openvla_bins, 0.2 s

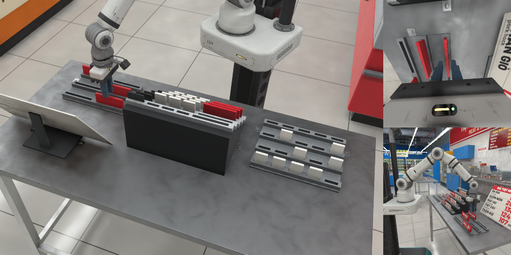R -296 -127 1375, -4 71 70, -34 65 -68, 20. Base. Camera 957, 3 -71 -70

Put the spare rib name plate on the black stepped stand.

128 130 130 128 128 128 47 128 128 128
